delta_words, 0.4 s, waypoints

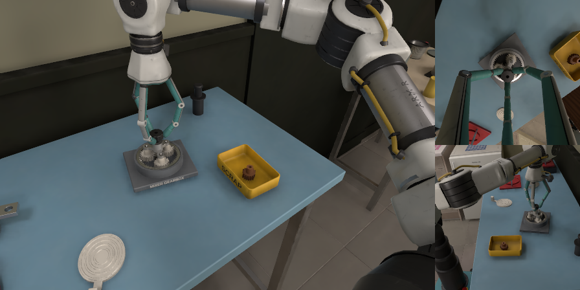R -123 420 545, 0 100 0, 74 0 -68, 25, tips 0 -18 198, 16 9 199, -18 10 199. Camera 521, 3 63 77, 100 -4 0

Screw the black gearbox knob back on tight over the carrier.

R up 1 near 1 cw 61 close 15t500514495i481493493m518488493
